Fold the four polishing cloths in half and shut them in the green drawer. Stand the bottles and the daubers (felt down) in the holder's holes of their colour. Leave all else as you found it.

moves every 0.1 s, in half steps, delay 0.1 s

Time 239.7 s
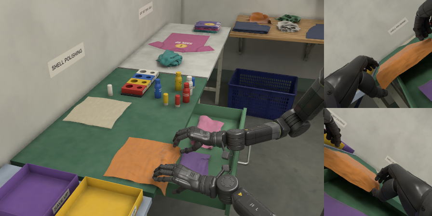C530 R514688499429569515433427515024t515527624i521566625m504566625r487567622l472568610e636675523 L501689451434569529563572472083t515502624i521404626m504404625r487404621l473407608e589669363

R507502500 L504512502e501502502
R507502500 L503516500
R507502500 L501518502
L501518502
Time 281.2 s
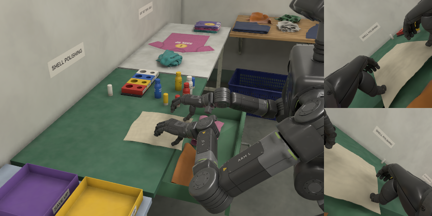C530 R517684556455587520421450536054t515513624i521582626m504582625r488582622l472584609e634674545 L502684511460587529570549449054t516487624i521418626m504418625r487418622l473415609e530653405

L503498498
Lt500502501
Rt500498500
hold
Lt499502500
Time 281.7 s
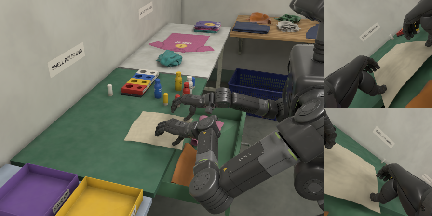C530 R517683556455587520421450536054t515513625i521582626m504582625r488582622l472584609e634674545 L503683511460587529571550449054t516487625i521418626m504418625r487418622l473415609e530653405

R500498500t500497500
R497494500 L497496500t499503500
R491488502t500497499 L494490502
R481486504 L485486504t498503500
R470490510t500501500 L478488504t499500500
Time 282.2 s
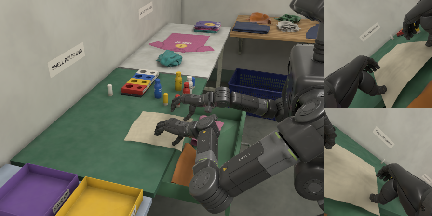C530 R515682557455587520421450536056t515510624i521582626m504582625r488582622l472584609e632674546 L502682511460587529571549449056t515490625i521418626m504418625r487418622l473415609e530653405

R466498511 L475496504
R467504510 L478504504t500499500
R479510506 L485510504
R491510502 L496510501
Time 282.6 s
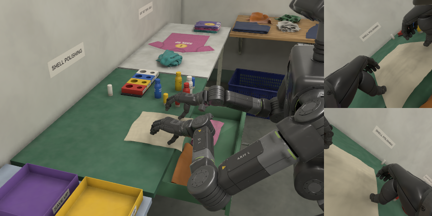C530 R509683559455587520421451536055t515512625i521582626m504582625r488582622l472584609e627674546 L497683512460587529571549449056t515489625i521418626m504418625r487418622l473415609e529652406

R500508497 L502510499
R503506498 Lt500499500
R505506496 L502506499e499498498
R508504497 L503506498e499498498
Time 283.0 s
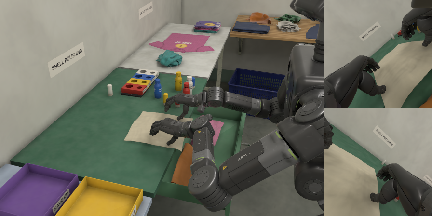C530 R510684559454587520421450536052t515514624i521582626m504582625r488582622l472584609e627674546 L498684512460587529571550449053t514487625i521418626m504418625r487418622l473415609e530652406

R514504495t501497500 L505506496t502502500
R518502494t501495500 L509504496
R522500493t500493500 L511504494
R521500492t500492500 L512502496t502505500
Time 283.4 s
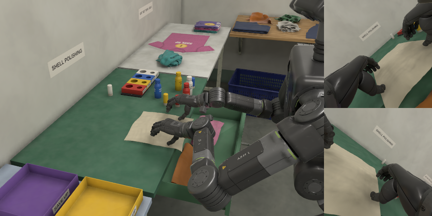C530 R512684558454587520421450536050t516516624i521582626m504582625r488582622l472584609e630674545 L499684512460587529570550449051t514484624i521418626m504418625r487418622l473415609e530652406

R520500493t500491500 L511502494t502507500
R515500494 L509500496
R509498496t499491500 L508498497t502508500
R504492499t499491500 L506492498t502508500
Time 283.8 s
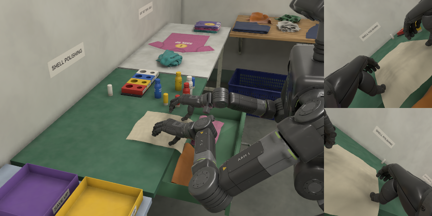C530 R515684557454587520421450536053t516514624i521582626m504582625r488582622l472584609e633674545 L500684511460587529570550449052t515486624i521418626m504418625r487418622l473415609e530653405

R504484499t499491500 L506484498t501508500
R506478498 L503478498
R506474495t500498500 L505476496t499500500
R505478496t500504500 L505480496t499496500
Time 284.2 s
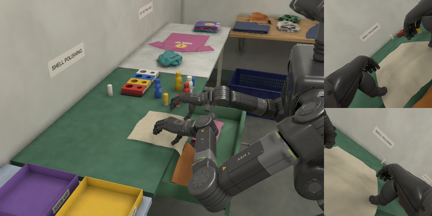C530 R516681557455587520421450536061t515506624i521582626m504582625r488582622l472584609e633673546 L501681511460587529571549449059t516493624i521418626m504418625r487418622l473415609e529652405

R503486498t500506500 L505486496
hold
R502498499 Lt500498500
hold
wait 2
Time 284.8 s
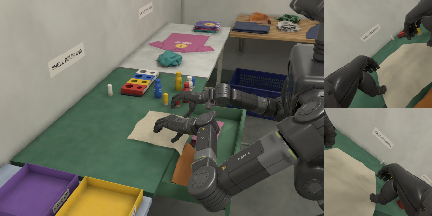C530 R517679557455587520421450536055t515511624i521582626m504582625r488582622l472584609e633673546 L501679511460587529571550449055t515488624i521418626m504418625r487418622l473415609e529652405

hold
R499498496
R496498495 L496498495 B499498500
R495498494 L495498494 B498497500
R495498494 L494498492 B498496500
R494498492 L494498492 B498496500
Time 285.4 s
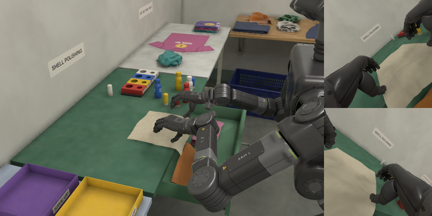C530 R517679557455587520421450536055t515511624i521582626m504582625r488582622l472584609e633674546 L502679511460587529571550449055t515488624i521418626m504418625r487418622l473415609e530652405

R490498490 L490498490 B497495500
R489498488 L489498488e493492490 B496494500
R489498486 L489498488e493492488 B496493500
R489496486 L489498486e495492486 B496492500
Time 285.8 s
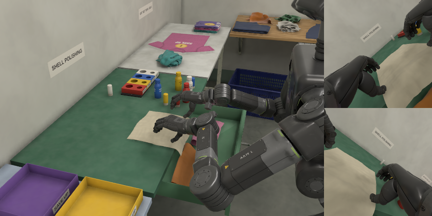C530 R516679557455587520421450536055t515511624i521582626m504582625r488582622l472584609e632675547 L501679511460587529570550449055t515488624i521418626m504418625r487418622l473415609e531651405

R486498485 L486500485e496494485 B496492500
R484498485 L484498482 B495491500
R482500483 L482498483 B494490500
R481498482 L483498480 B494489500
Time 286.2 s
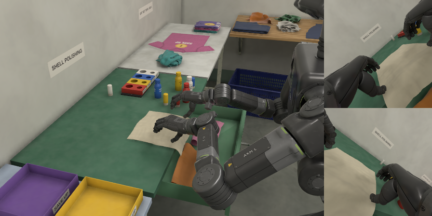C530 R516679557455587520421450536055t515511624i521582626m504582625r488582622l472584609e632675548 L501679511460587529571550449055t515488624i521418626m504418625r487418622l473415609e533649405

R482498479e478504491 L481498482 B494489500
R480498480 L480498480 B494489500
R479498478 L477498480 B493488500
R478498477 L476498475 B493487500
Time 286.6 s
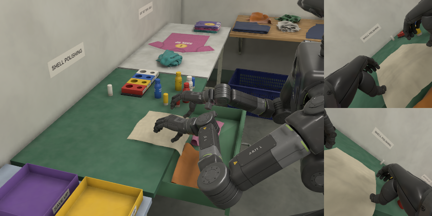C530 R516679557455587520421450536055t515511624i521582626m504582625r488582622l472584609e631676549 L501679511460587529571549449055t515488624i521418626m504418625r487418622l473415609e537648405

R478496477 L478498477 B492486500
R478496477 L478498477 B492486500
R476498475 L478498477 B492486500
R476498475 L475498474e495484476 B492486500
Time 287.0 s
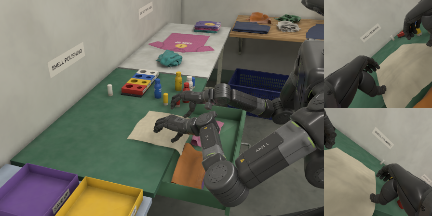C530 R517679557455587520421450536055t515511624i521582626m504582625r488582622l472584609e631677550 L502679511460587529571549449055t515488624i521418626m504418625r487418622l473415609e541647405

R474498475 L472498473 B492485500
R472498473 L472498473 B492485500
R472498473 L475498474 B492484500
R474498475 L474498475 B491484500
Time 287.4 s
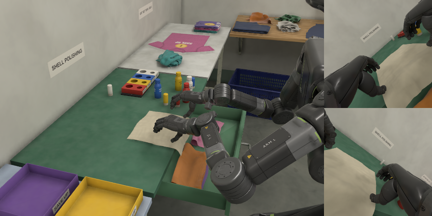C530 R516679557455587520421450536055t515511624i521582626m504582625r488582622l472584609e631677551 L501679511460587529571549449055t515488624i521418626m504418625r487418622l473415609e546644406

R475498474 L474498475 B491484500
R475496474 L474498475 B491485500
R474498472 L474496472 B492485500
R472498473 L472496473 B492485500
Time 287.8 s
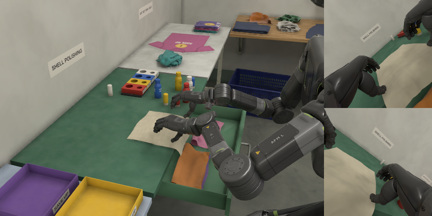C530 R516679557455587520421450536055t515511624i521582626m504582625r488582622l472584609e631677552 L502679511460587529571550449055t515488624i521418626m504418625r487418622l473415609e551642407

R472498473 L472498473e497484480 B491484500
R474498475 L474498475e497484482 B491484500
R476496475 L476498475e498486481 B491485500
R476498475 L475498474e500490483 B492485500
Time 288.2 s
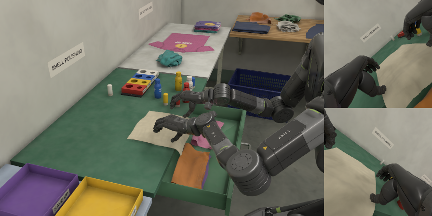C530 R516679557455587520421450536055t515511624i521582626m504582625r488582622l472584609e631676553 L501679511460587529571549449055t515488624i521418626m504418625r487418622l473415609e556639408

R475498474 L474498475e501490484 B492485500
R476496475 L475496476e501490484 B492485500
R476498478 L476496478e500490487 B492486500
R479496478 L480498477e500490487 B492487500
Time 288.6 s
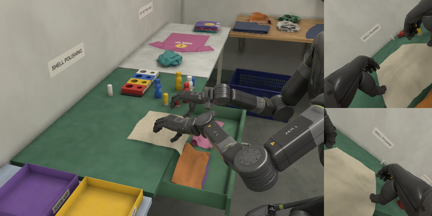C530 R516679557455587520421450536055t515511624i521582626m504582625r488582622l472584609e631675554 L501679511460587529571550449055t515488624i521418626m504418625r487418622l473415609e562637410

R479498478 L478498477e500490487 B493487500
R479498478 L480498480e499492488 B493487500
R478498481 L481498482e500492490 B493488500
R481498482 L481498482e500492490 B493488500
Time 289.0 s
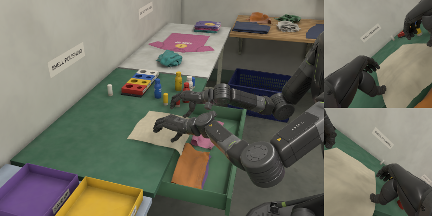C530 R516679557455587520421451536055t515511624i521582626m504582625r488582622l472584609e631673555 L501680511460587529571549449055t515488624i521418626m504418625r487418622l473415609e566636412

R484496482 L483496480e501492492 B494489500
R485498484 L485498484e500494493 B495490500
R485498486 L485496486e499494496 B495491500
R485498484 L485498486e498494494 B495491500
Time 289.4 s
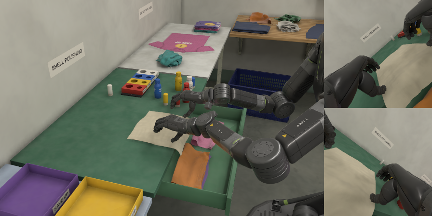C530 R516679557455587520421450536055t515511624i521582626m504582625r488582622l472584609e632672556 L501679511460587529571550449055t515488624i521418626m504418625r487418622l473415609e570634414

R488496487 L488496487e499494496 B495492500
R490496490 L490498487e499494496 B496493500
R491498492 L490496490 B497493500
R493500490 L491498492 B497494500
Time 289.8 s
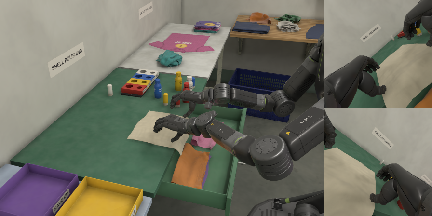C530 R516679557455587520421450536055t515511624i521582626m504582625r488582622l472584609e632671557 L501679511460587529571550449055t515488624i521418626m504418625r487418622l473415609e572633416

R492498493 L492498493 B497495500
R495496494 L495496494 B498496500
R496496495 B498497500
R498498497 L499498498 B499498500
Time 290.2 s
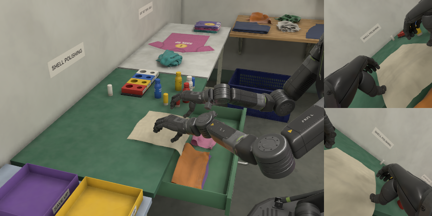C530 R516679557455587520421450536055t515511624i521582626m504582625r488582622l472584609e632670557 L501679511460587529571550449055t515488624i521418626m504418625r487418622l473415609e573633417

L500498500
L500498500
hold
hold
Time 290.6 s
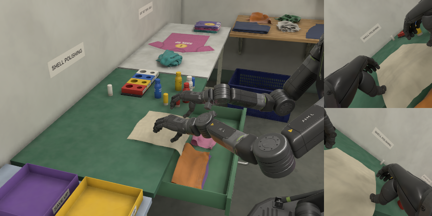C530 R516679557455587520421450536055t515511624i521582626m504582625r488582622l472584609e632670557 L501679511460587529571550449055t515488624i521418626m504418625r487418622l473415609e574633417

hold
R516496498501498502500t500497500i500504500m500504500r500504500l500503500e510506517 L516494495501498502500t500503500i500497500m500496500r500497500l500497500
R530494493502494506500t500491500i500509500m500509500r500510500l501506500e522512533 L530494490504494505500t500509500i500491500m500491500r500491500l500492499
R538492491503492508500t500486500i500514500m500514500r500514500l501509498e530514540 L538492487503492508500t500510500i500490500m500490500r500490500l500491498
R536492491503492508500t500486500i500514500m500514500r500514499l500509497e529512536 L537490490503492508500
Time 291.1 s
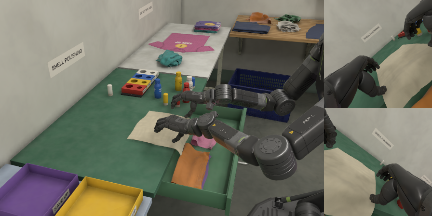C530 R519679556452586520421448533067t515506624i521588626m504588625r488589622l473590609e636672562 L504679510458586529571551452066t515493624i521413626m504412625r487412622l472409609e577635414

R531494492503492508500m500509500l499508497e526510531 L533490490503492508500
R530494493503492508500l499507497e526510531 L531494492505492506500
R530496493502492509500r500501500e526508531 L531498492506492508500
R530500490503492510500e528508531 L531500492506492511500
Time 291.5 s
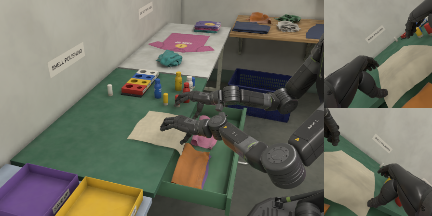C530 R525677554447583519422444528090t515494624i521600626m504599625r488600621l472599605e641674568 L510678508452583529571556457075t515498624i521408626m504408625r487407622l472406607e581639411

R528504491503492510500e530506530 L530508490506492511500
R527510490504492512500e529506528 L527512490506492511500
R522514493504492512500e529504528 L526516491506492511500
R518518494502490513500e526504528 L522520493504492509500
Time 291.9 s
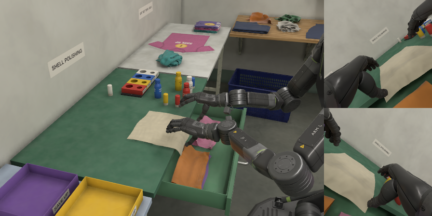C530 R530679552440578518426437523090t515494624i521600626m504599625r488600621l472599605e647675574 L515679506445578530569563463075t515499624i521408626m504408625r487407622l472406607e587645409

R516524495502490513500e524502529 L519522496504490509500
R516532495502490513500e527504522 L516528495504490509500
R513538498504492512500e526506508 L513530498503492508500
R510538497503494510500e524508495 L508530497503496508500
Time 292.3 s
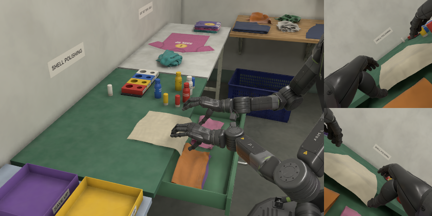C530 R532684551432572516430430516090t515494624i521600626m504599625r488600621l472599605e652675578 L518684504438573528567568470075t515499624i521408626m504408625r487407622l472406607e591651410

R504538499502498509500e517508490 L502526499502498506500
R498538501500500507500 L500526503502500506500
R494532505499500506500 L494520505501500504500
R489524506 L491518504501500504500
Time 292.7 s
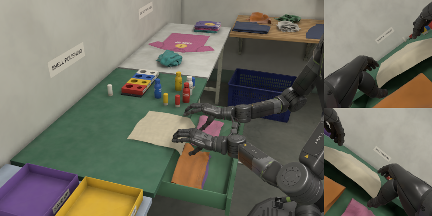C530 R533692551428568516434426514090t515494624i521600626m504599625r488600621l472599605e654677576 L518689504435570529564571472075t515499624i521408626m504408625r487407622l472406607e593655412

R485514506501500502500 L480510507
R479506508 L474506509
R474502509 L468500511
R474500509 L471500512
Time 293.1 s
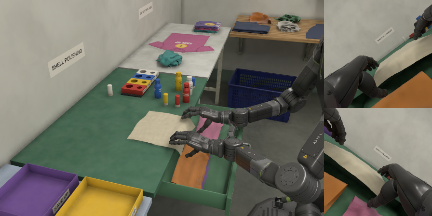C530 R529694552427567516435426514090t515494624i521600626m504599625r488600621l472599605e651676575 L514692505434569529563572472075t515499624i521408626m504408625r487407622l472406607e592656415

R477500510 L476498511
R480496507 L480498507
R489498506 L489498506
hold
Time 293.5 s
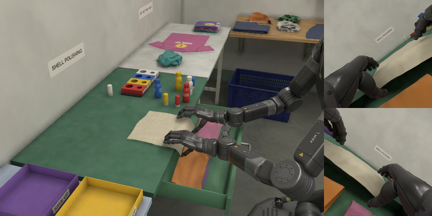C530 R524695553427567516435426514090t515494624i521600626m504599625r488600621l472599605e648675574 L509692507434569529563572472075t515499624i521408626m504408625r487407622l472406607e591656418

hold
hold
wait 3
R502498503 L503496500
hold
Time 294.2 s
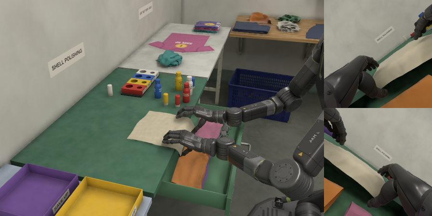C530 R524695554427567516435426514090t515494624i521600626m504599625r488600621l472599605e648675574 L509692507434569529563572472075t515499624i521408626m504408625r487407622l472406607e591656418

hold
hold
R504496499498500501500t500504500i500498500m500497500r500497500l500499501 L506498501t500496500i500502500m500503500r500503500l500502501
R509494498t500509500i500492500m500492500r500491500l500495503 L507496500502498499500t500490500i500508500m500508500r500509500l500508502
R512492499t500513500i500489500m500488500r500488500l500490504 L509496498t500487500i500511500m500512500r500512500l500511502
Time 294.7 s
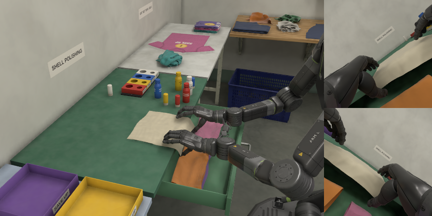C530 R525694553427567516435426515083t515498624i521596626m504596625r488596621l472597606e648675574 L510692507434569529564572472069t516495624i521411626m504411625r487411622l472409608e591656418

R512492499t500512500i500490499m500488500r500488500l500490503 L509496498500500500500t499487500i500511500m500512500r500512500l500511501
R510494497t500512500i500490500m500488500r500488500l500491502 L510498497t500489500i500512500m500512500r500512500l500511500
R510496497t500512500i500489500m500488500r500488500l500489501 L510498497t500490500i500512500m500512500r500512500l500510500
R510496497t500511500i500488500m500488500r500488500l500488500 L509496498t500491500i500511500m500507500r500505500l500510500
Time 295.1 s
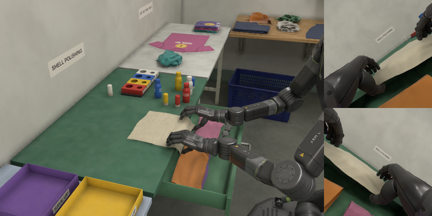C530 R527693553427567516435426515053t515514624i521582626m504580625r488580621l473584610e650676575 L511692506434570529564572472039t515480624i521426626m504427625r487427622l472424610e592656417

R510494497t500510500i500488500m500488500r500488500l500489500 L509494498t500498500i500506500m500505500r500505500l500504500
R509494498t500509500i500489500m500495500r500495500l500490500 L509494498t500498500i500503500m500503500r500503500l500503500
R509494498499500498500t500502500i500495500m500495500r500495500l500496500 L508496497i500502500m500501500r500505500l500504500
R509494498t500503500i500496500l500497500 L506496498t500494499i500504499m500501499r500507500l500507500
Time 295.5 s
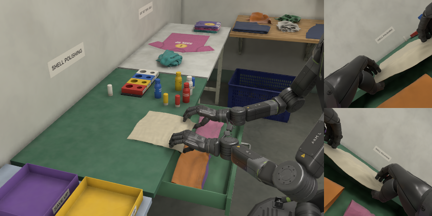C530 R528693552427567515435426515031t515524624i521570626m504571626r488570621l473571610e651676575 L512691506434570529564572472029t515476624i521433626m504432625r487432622l472430610e592656416

R507494500500500497500i500497499m500498499r500494500l500495500 L506494498t500499500i500500499m500501500r500501500l500500499
R508494501t501507499i500495499m500498499r500495500l500494500 L507494500t500498500i500502500r500502500l500502500e496492495
R507494500499500498500t501512497i500492498m500496499r500495500l500495500 L507494500t500495499i500503500m500502500r500503500l500503500
R507494500499500498500t501512497 L507494500t500499500i500499500m499500500r500501500l500501500
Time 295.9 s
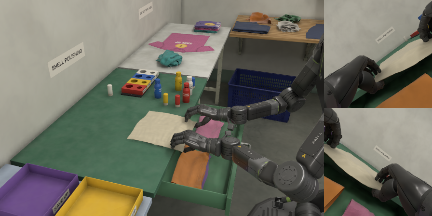C530 R529692552428568515434427515021t515530623i521565625m504567625r488564622l473566610e652676575 L513690505434569529564572472023t515473624i521435625m504433625r487436622l472434609e592655415

R506494501i499494499r500498500l500498500 Lt500501500i500497500r500496500l500496500
R506494501500500497500t500501500i499497500m500498500r500498500l500497500 L504498499t500503501m500499500
R506494501t500497501m500499500r500498500 L504496499
R506492501t499495502i500501501r500497500l500498500 L504494499
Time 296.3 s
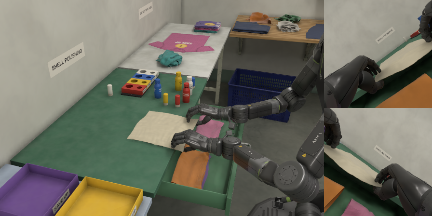C530 R530691552429569515432428515011t516536622i520560624m504564624r488561622l473563610e652676576 L514690505434570529564572472026t515474624i521433625m504432625r487432622l472430609e592655414

R507492500l500498500 L503492500
R507492500t499492502i501507501m500503501r500507500l500507500 L500492500
R504494499r500507500l500507500 L498492501
R503492500r500507500 L498492501
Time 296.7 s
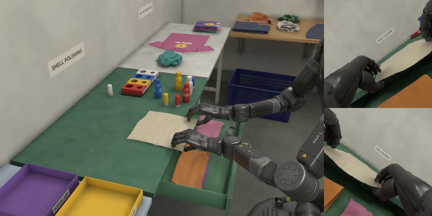C530 R531690552429569515432428515023t515528624i521566625m504566625r488565622l473567610e653676576 L514689505434569529564572472026t515474624i521433625m504432625r487432622l472430609e592654414

Rl500503500
hold
hold
Rt500506500i500496500m500496500r500496500l500495500 Lt500495500i500503500m500503500r500504500l500504500
R501496502i500495500m500495500r500495500 L500496500t500494500i500504500m500505500r500505500l500505500
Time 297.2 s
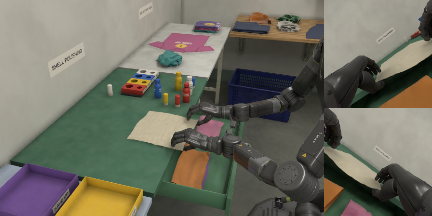C530 R531689552429569515432428515024t515527625i521567625m504566625r488567622l473569610e653676576 L514689505434569529564572472025t515473625i521433625m504433625r487433622l472431609e592654414

Rt500506500i500495500m500495500r500495500l500494500 Lt500494500i500504500r500505500l501506500
Rt500505500i500495500m500495500r500495500l500494500 Lt500495500i500504500m500505500r500505500l501506500
R501496502t500505500i500495500m500495500r500495500l500494500 L503498500t500495500i500504500m500505500r500505500l500506500
Rt500505500i500494500m500495500r500495500l500494500 Lt500495500i500505500m500505500r500505500l500506500
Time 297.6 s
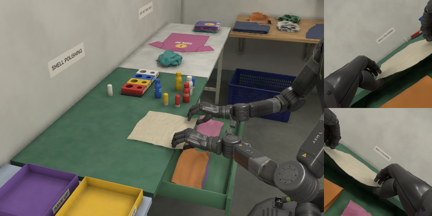C530 R531689552429569515432428515010t515535625i521560626m504559625r488560622l473561610e653676576 L514688505434569529564572472012t515466625i521438625m504439625r487440622l472439609e592654414

R504496502t500505500i500494500m500495500r500495500l500494500 L504498499t500495500i500505500m500505500r500506500l500506500
Rt500505500i500494500m500495500r500495500l500494499 L504498499t500495500i500505500m500505500r500506500l500506500
R506498501t500505500i500494500m500495500r500495500l500494499 L506498498t500495500i500505500m500505500r500506500l500506500
R503496500t500506500i500494499m500494500r500495500l500494500 Lt500495500i500505500m500505500r500506500l500506500
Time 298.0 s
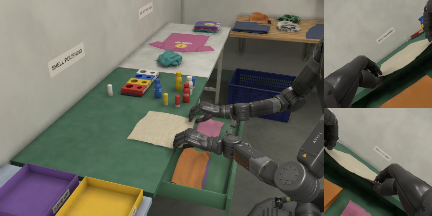C530 R532689552429569515432428515000t515539625i522554626m504554626r488554622l473553609e653676577 L514688505434570529564572472000t515460625i521444626m504445625r487447622l472446610e592654413

R503494500t500507499i500493498m500494499r500495500 L503496500t500494500i500505500m500505500r500506500l500505500
Rm500493499r500495500 L501494502t500494499i500506499m500506499
Rt501509497i499494498m500498498r500496500 Lt500495499i500508498m500507499
Rt501514495i498491497m500497498 Lt500493497i499505498m500503498
